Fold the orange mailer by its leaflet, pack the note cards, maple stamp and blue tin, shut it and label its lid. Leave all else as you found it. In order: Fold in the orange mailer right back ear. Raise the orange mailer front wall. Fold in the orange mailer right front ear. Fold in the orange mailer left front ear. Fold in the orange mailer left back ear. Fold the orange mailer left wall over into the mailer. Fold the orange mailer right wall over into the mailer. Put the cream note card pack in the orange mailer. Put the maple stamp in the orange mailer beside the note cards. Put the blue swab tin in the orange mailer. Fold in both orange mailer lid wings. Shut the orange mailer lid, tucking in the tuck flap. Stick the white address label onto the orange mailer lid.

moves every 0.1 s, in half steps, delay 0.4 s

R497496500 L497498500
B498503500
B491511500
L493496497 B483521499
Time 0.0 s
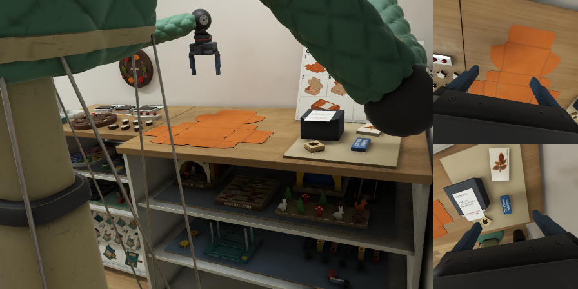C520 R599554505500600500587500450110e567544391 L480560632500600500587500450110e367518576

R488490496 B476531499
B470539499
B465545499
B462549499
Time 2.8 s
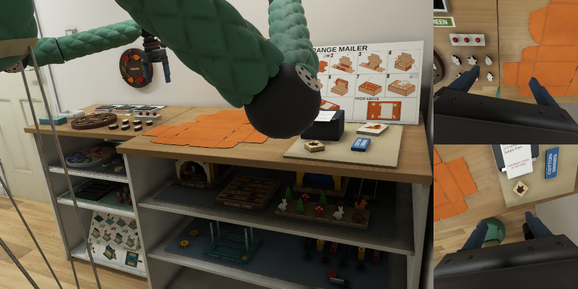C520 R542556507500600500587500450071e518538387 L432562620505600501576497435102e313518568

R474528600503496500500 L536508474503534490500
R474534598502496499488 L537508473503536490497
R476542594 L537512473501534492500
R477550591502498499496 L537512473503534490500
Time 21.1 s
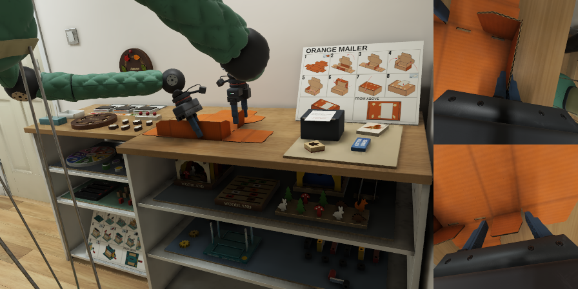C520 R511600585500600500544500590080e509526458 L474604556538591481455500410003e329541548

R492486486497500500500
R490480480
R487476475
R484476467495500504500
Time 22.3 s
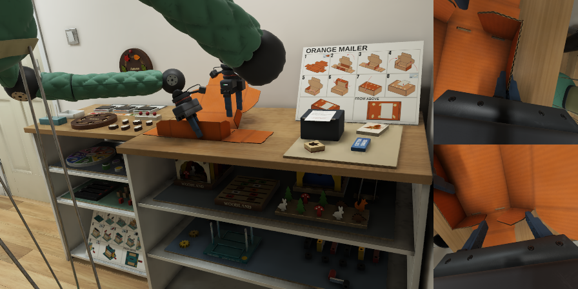C520 R505589572500600501545499589081e516527445 L474604555537591480454500411003e329541548

R487522485502500499480
R493516493
R495512496
hold
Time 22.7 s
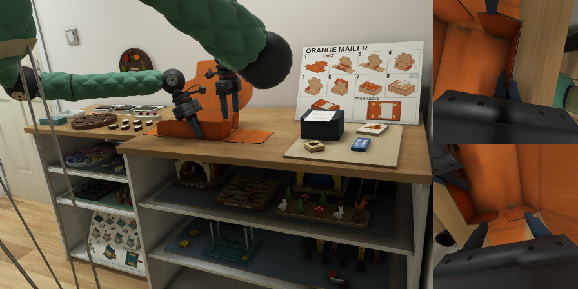C520 R501589564500600501545499589079e519529437 L474604555537591481454500411003e329541548

R493512497498500501504
R490514500
R484514502498500501510
R481516501
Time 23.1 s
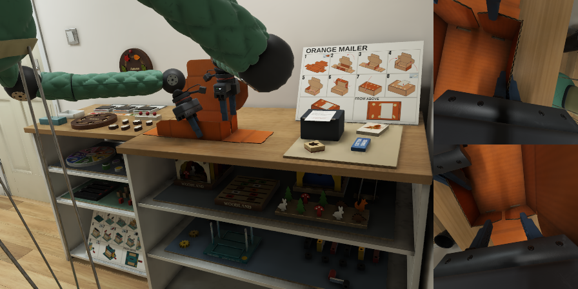C520 R500591563501600502545498589060e518530437 L474604556537591480454499411003e329541548

R482518503498500501508
R482518503
R484520502
R487520499
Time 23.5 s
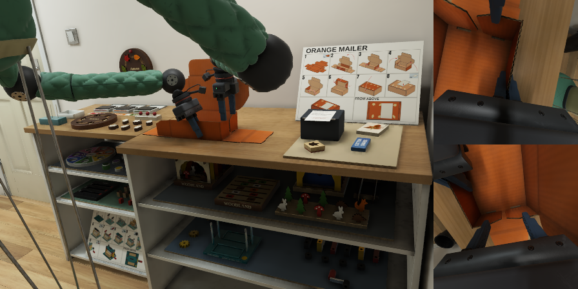C520 R499590564502600502545497589069e518530438 L474604556537591481455500411003e329541548

hold
hold
L500510500502498499517
hold
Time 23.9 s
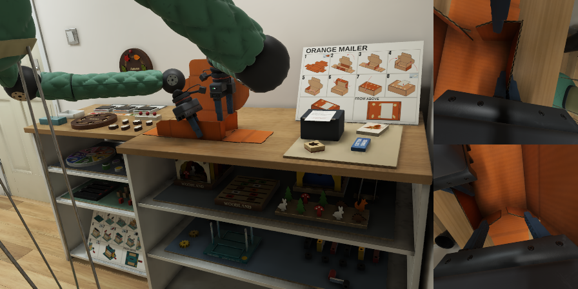C520 R497590565502600502545497589077e517530439 L474604556537591480455499411003e329541548

hold
hold
R495518496500500503500 L499494498
L491480501499494498500
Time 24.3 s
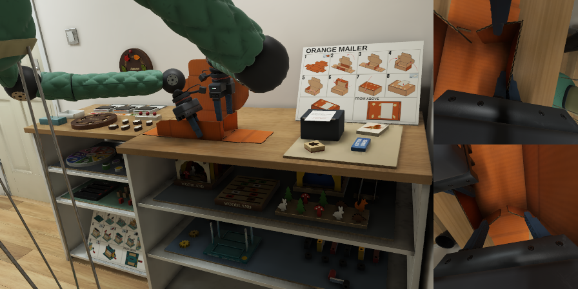C520 R496590565502600502545498590077e517530439 L474605556537591481455499411018e329541548

L480462507497490500500
L469438515496488498500
L459422522493484497497
L446420521492478499500
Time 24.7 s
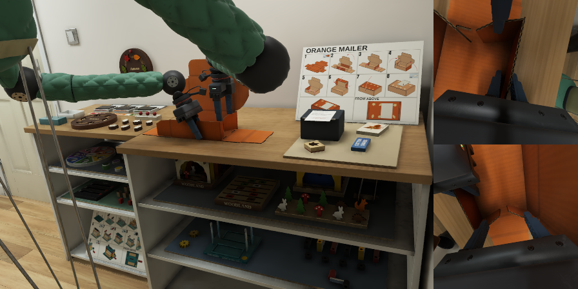C520 R496590565501600502545497589077e517530439 L474605556538591481456500410020e329541548

L438430520490474500493
L429458514488470501500
L423488509487468502496
R495518496 L419502507487466502500
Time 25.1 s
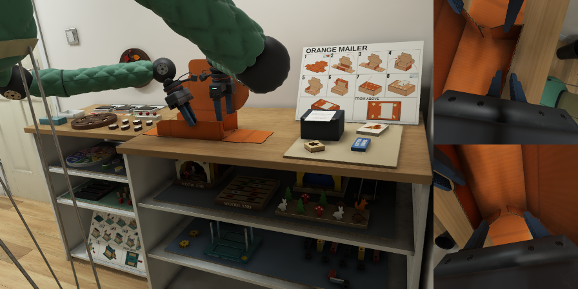C520 R496590565501600502545497589077e517530439 L465589560541589483469496405017e317539551

L417508505487466502495
L419518507487470502500
L421530513490472503500
L441544521494484502500
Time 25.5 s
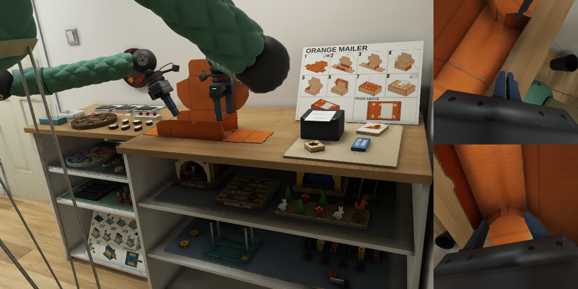C520 R496590565501600502545497589077e517530439 L449584563544588485492487401005e300539548

L467554529498494501500
L495536538497494502500
L519512543496488505500
L529500543494480509500
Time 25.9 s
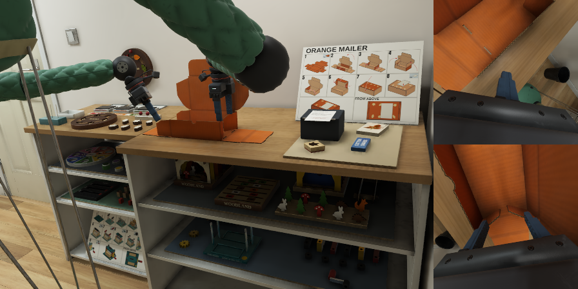C520 R496590565502600502545497589077e517530439 L434589565546588487511480403000e288540544

L531500539491472511500
L532500531491468514500
L534500527492466513500
L539500516492466513500e565506508
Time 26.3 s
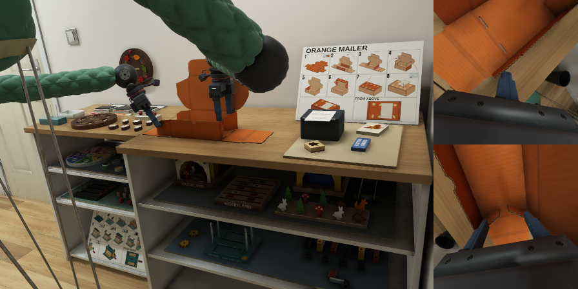C520 R496591565502600502545497589076e517530439 L435596575544589488521477405000e291541544

L544498506492466513500
L545498497494466512500
L544500486494466512500
L541502478494466512500
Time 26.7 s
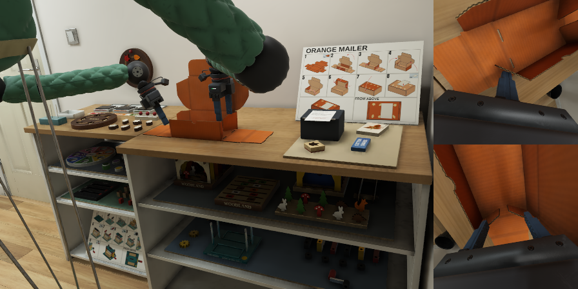C520 R496591565502600502545497589076e517530439 L442597581537592491546473415000e302542545

L535500473495466511500
L524500465495466511500
L520500459494466509500
L511500460496472508500
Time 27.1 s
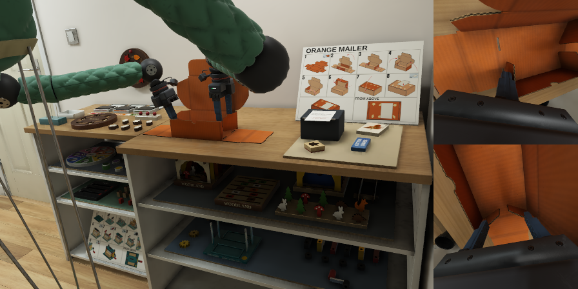C520 R496591565501600502545497589077e517530439 L452597579530595494568474432000e315545543

L504498468496478505500
L499482488496486498500
L495464511495494489500
L483452534490500480500
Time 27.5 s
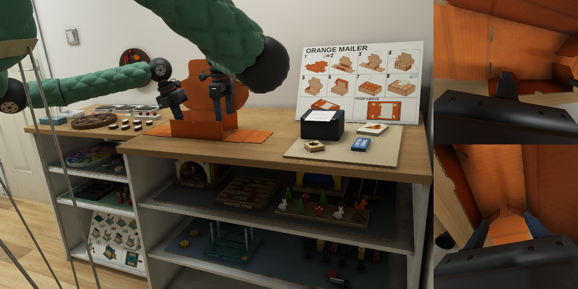C520 R496591565501600502545497589077e517530439 L456598571524597497584478451000e321550538

L472448550485502472500
L457464563484500467500
L447484570484500464500
L445500577484500467500
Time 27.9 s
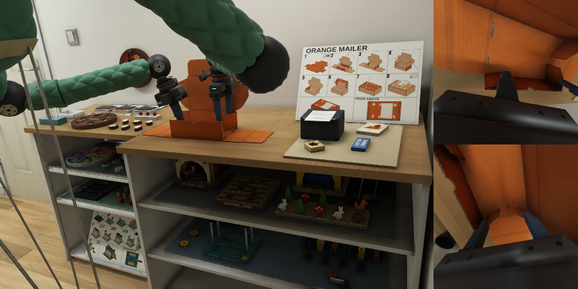C520 R496590565501600502544498590077e517530439 L455591573531595495585470458000e318550537

L450510585485500469500
L461518590489498471500
L469524594490498473500
L494520593495496479500
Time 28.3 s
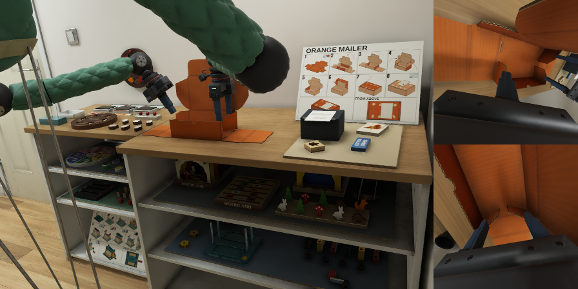C520 R496590565501600502544497590077e517530439 L445587588553583483575445463000e305550537

L517516589499494486500
L544512547
L558508505502498499500
L555502480
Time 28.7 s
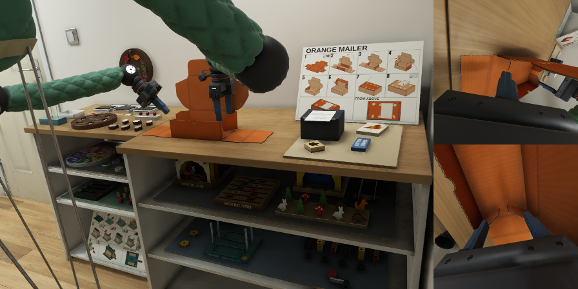C520 R496590565501600502544497590077e517530439 L439592609568570478563429469000e306549538

L535498477
L518498484
hold
hold
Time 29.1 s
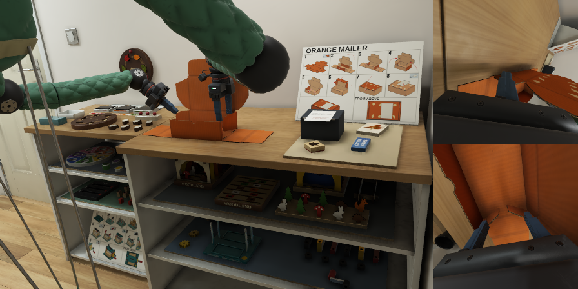C520 R496591565501600502544497590077e517530439 L449594614571567480561427470000e316549539

hold
hold
hold
L500498497
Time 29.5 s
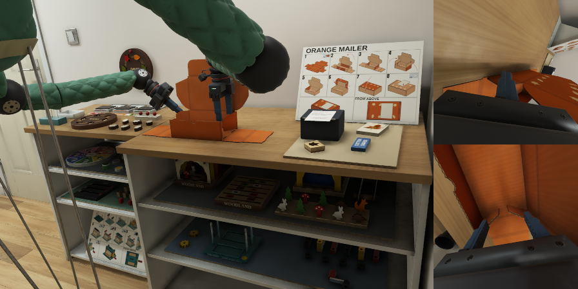C520 R496590565501600502544497590077e517530439 L451594612571568480561427470000e318549539

hold
L500498497
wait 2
L496498484504496499500
L493498466508492501500
L487500455516488506500
L488502449521486509500
L494506447525488514500
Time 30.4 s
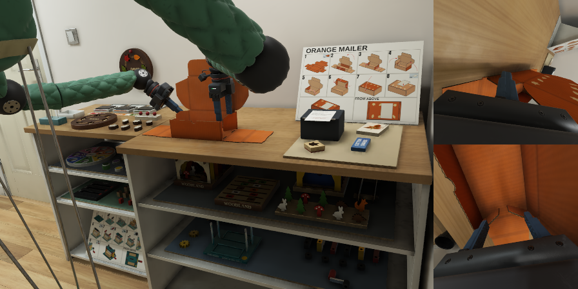C520 R496590565501600502544497590077e517530439 L451594611571568481561427469000e317550537

L503504453526488518500e489508485
L514504458525490521500
L522504462525492521500
L527504466524494522500
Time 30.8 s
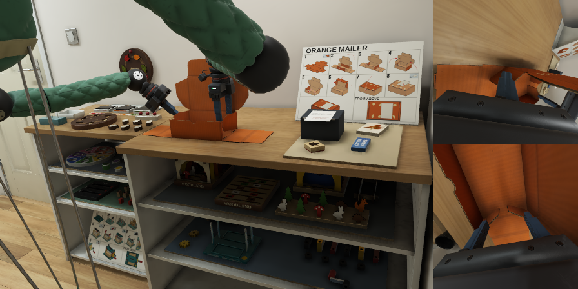C520 R496591565501600502544497590076e517530439 L449595602568573496568434466000e309553532

L529502472520496525500
L534502478517498527500
L536500489514500527500
L544500500510500520500
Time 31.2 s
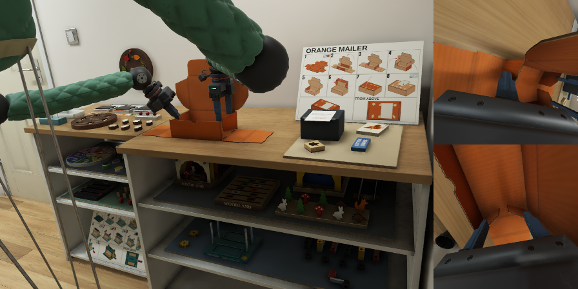C520 R496591565501600502544498590076e517530439 L453596593554582517580455460000e309556528

L553498509506500515500
L547498513
L531494515500502503500
L502482503494502502500
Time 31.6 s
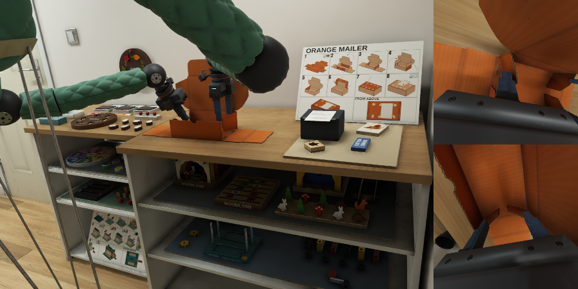C520 R496591565501600502544497590077e517530439 L460597590540588527586474457000e318556529

L479464491487502507500
L453452487481504514500
L434448491477506519500e485474541
L420460501477506526500
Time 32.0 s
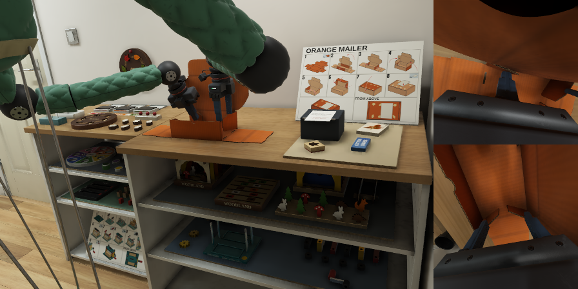C520 R496590565501600503545497590077e517530439 L468596593535590526588479456000e331553532

L413480513479504530500
L401494527484504529500
L395502536488502524500
L393510540491500519500
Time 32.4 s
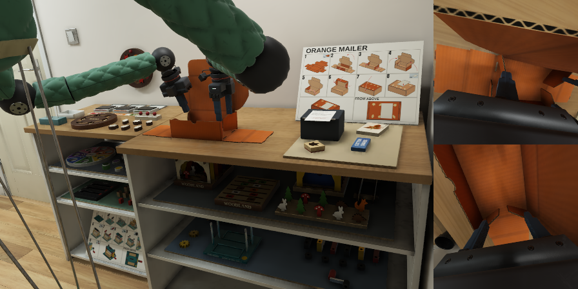C520 R496590565501600503545497590077e517530439 L456587591522597512589485456000e326549539

L400520540494500512500
L413540536496500508500
L434554528499500506500
L457552519
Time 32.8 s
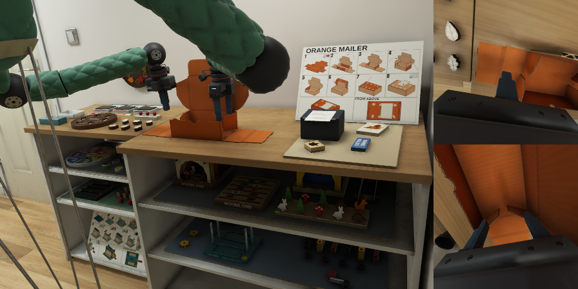C520 R496590565501600502545497590077e517530439 L434587599505600502590496456000e317545545

L477536509e496498501
L490518503
hold
hold
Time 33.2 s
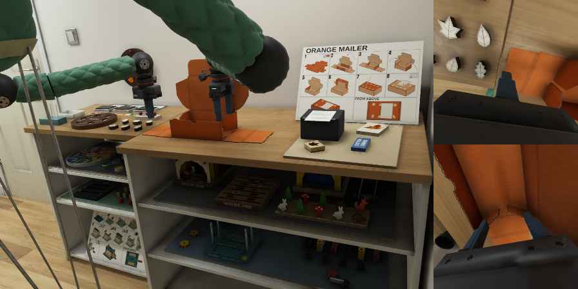C520 R496590565501600502545497590077e517530439 L419598605501600500590500456000e308544544

hold
L502508499
L499520498
L499522498498500501500
L499520498
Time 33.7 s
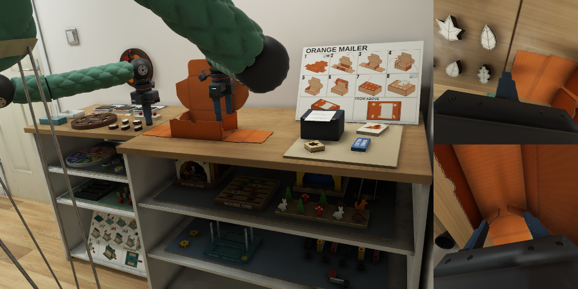C520 R496590565501600502545497590077e517530439 L418600606500600500590500456000e307544544

L500518497
L500514497
L502506496
L502502496
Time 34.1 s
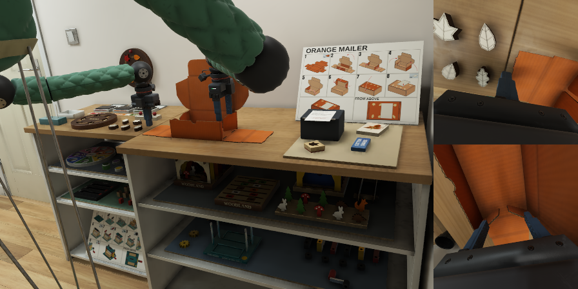C520 R496590565501600502545497590077e517530439 L418604606500600500590500456000e308545543

L506498495
L510498493
L513498493
L511498495
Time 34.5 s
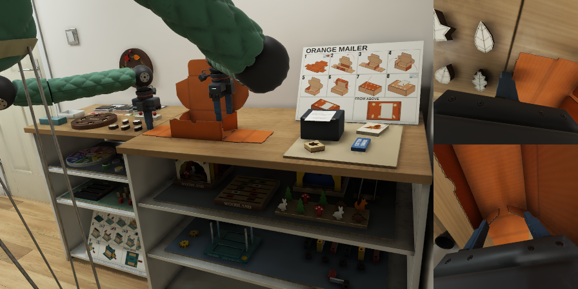C520 R496590565501600502545497589077e517530439 L418607605500600500590500456000e308545543

L510494493
L508488494
L510482493495500489500
L511478495490500480500
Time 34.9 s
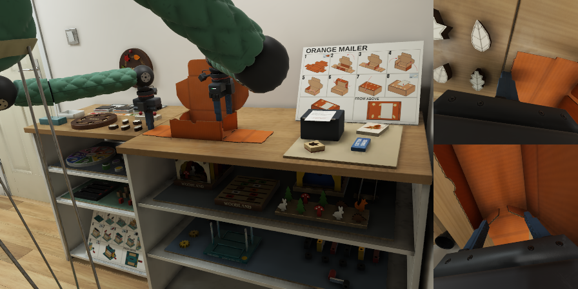C520 R496590565501600502545497589077e517530439 L419607605500600500590500456000e309546543

L511476492487500472500
L513472491485500466500
L517472490483500466500
L521470488481500464500
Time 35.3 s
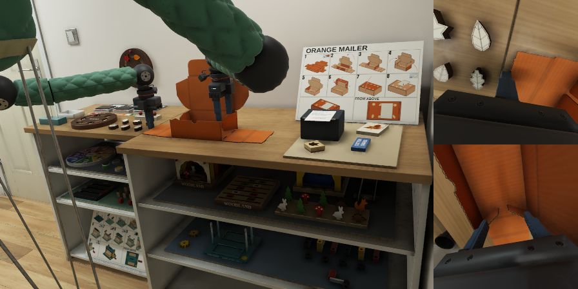C520 R496590565502600502545497589077e517530439 L419605605503600498590496456000e308546542

L528474485484500465500
L533480481484500465500
L544496476485500469500
L548506475488500477500
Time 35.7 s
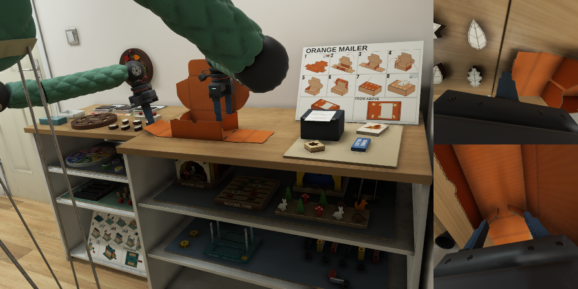C520 R496590565502600502545497589077e517530439 L421600604526596487586471458000e303548538

L544498476496500491500
L539482479505500506500
L542466477510500517500
L542462477515500524500
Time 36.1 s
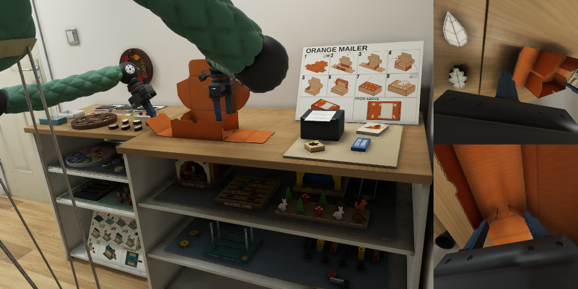C520 R496591565501600502545497589077e517530439 L429597600547585476576447462000e306553533

L539460479520498528500
L536468481522498526500
L535476484526496523500
L534478485531496519510
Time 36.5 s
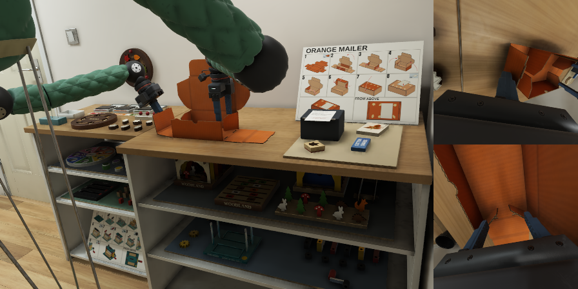C520 R496591565502600502545498590077e517530439 L437593596541589480580454461000e312551536

L531482488532496517500
L526486488532496517540e533488515
L525490490533498511500
L523496491534498505540
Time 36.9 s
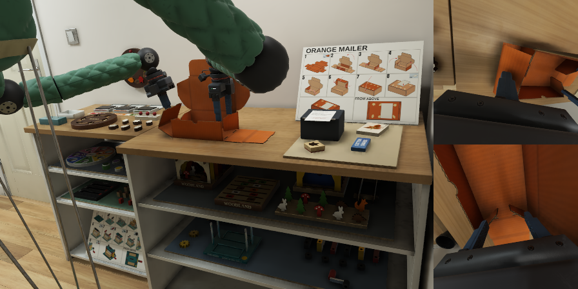C520 R496591565501600502545498590077e517530439 L444588593524597497587477456000e319548540

L521498492532498497500
L520500490527500490500
L513502493517500493500
hold
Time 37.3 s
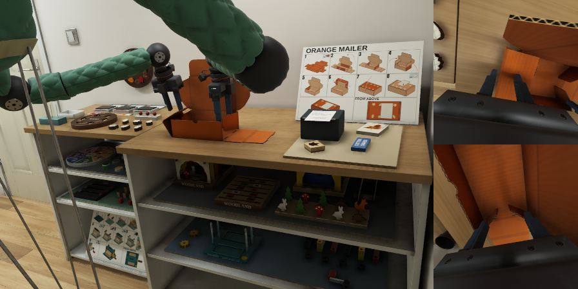C520 R496591565501600502545497589077e517530439 L450585591514597518589495455040e322547541

hold
hold
L509510496505500496503
L519522492509500496496
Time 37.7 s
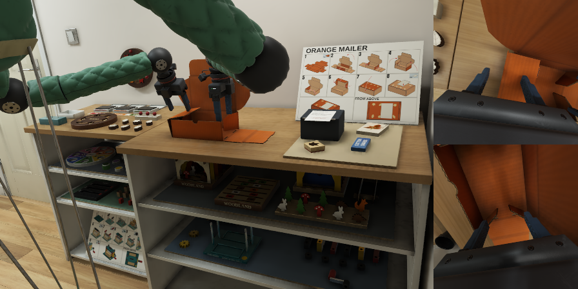C520 R496591565501600502545497589077e517530439 L454586589518591537590500456068e322549539

L517530490509500499500
L513532491504500502488
L508536494502500503500
L505538496502500506493
